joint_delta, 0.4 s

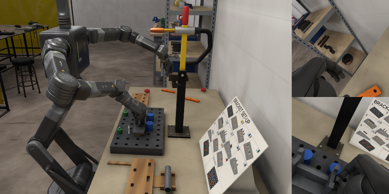R joints 65 65 -94 123 28 -52 88, 411 -212 68, 2 22 -97, 100 -6 0, 0, tips 15 37 124, 16 57 126, 6 45 63, -10 43 56, -22 41 51. L joints 88 48 -110 69 57 -73 101, 573 470 103, 0 2 -100, -38 -92 -2, 36, tips 15 -21 124, 24 -72 126, 6 -72 125, -10 -40 66, -21 -39 60. Torso joints 375. Base. Camera 519 -1345 670, -6 92 -39, 100 7 0

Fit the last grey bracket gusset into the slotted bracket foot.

R486488504497478479533501t502514495i503486495m500500500r500500500l500500500 L500500500500500500500499t500500501i500500500m500500500r500500500l500500500 B500500500
